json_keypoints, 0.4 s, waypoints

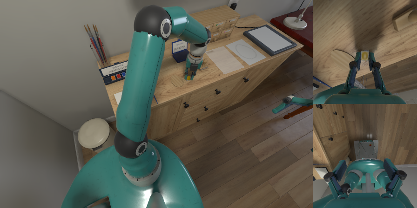R 439 18 1094, 0 0 -100, 0 -100 0, 96. L 460 436 840, 0 0 -100, 83 -55 0, 20. Camera 89 60 1407, 21 45 -87, 91 -42 0
{"right": {"points": [438.7, 17.5, 1214.4, 438.6, 75.5, 1094.5, 438.6, -40.5, 1094.4]}, "left": {"points": [461.0, 436.1, 960.4, 477.3, 424.6, 840.4, 443.7, 446.9, 840.4]}}

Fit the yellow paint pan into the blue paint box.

{"right": {"points": [438.6, 17.5, 1214.4, 438.5, 75.6, 1094.4, 438.6, -40.4, 1094.4]}, "left": {"points": [420.2, 453.2, 1000.2, 428.3, 447.8, 880.1, 411.3, 458.3, 880.2]}}
